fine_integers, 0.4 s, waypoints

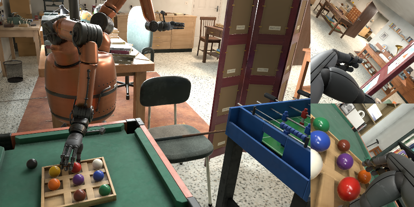R 419 -563 783, 17 -43 -89, 34 -82 46, 81, tips 14 -5 104, 18 89 104, 3 89 106, -11 90 102. L 386 569 1165, 96 26 2, 26 -96 8, 81, tips 13 10 103, 18 -89 104, 3 -89 105, -11 -90 102. Camera 982 -1156 1359, -37 84 -39, 91 42 5
41923,-56322,78331,26164,5260,1234,8060,1426,-539,10420,1800,8947,10411,297,8926,10561,-1064,9001,10198,38597,56916,116488,-20783,-3701,-21468,8060,1260,1028,10332,1775,-8899,10427,332,-8948,10526,-1057,-9013,10209

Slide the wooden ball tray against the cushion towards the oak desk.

38559,-52005,78215,26172,5296,1218,8060,1190,-1275,10171,1794,8947,10425,301,8946,10558,-1059,9055,10167,38596,56929,116486,-20782,-3703,-21470,8060,1259,1026,10333,1776,-8897,10428,332,-8946,10527,-1057,-9014,10208
